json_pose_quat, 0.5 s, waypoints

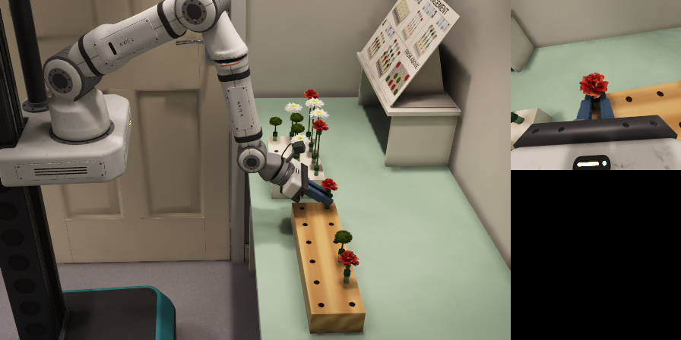R 674 -215 885, 84 -14 -52, -16 -99 0, 13. Base. Camera 346 -1439 1750, 10 84 -53, 99 -11 2
{"arm": {"position": [0.674, -0.215, 0.885], "rotation": [0.040, 0.870, -0.070, 0.487], "gripper": 0.013}, "base": [0.000, 0.000, 0.000]}

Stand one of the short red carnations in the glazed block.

{"arm": {"position": [0.660, -0.201, 0.961], "rotation": [0.036, 0.872, -0.068, 0.484], "gripper": 0.000}}
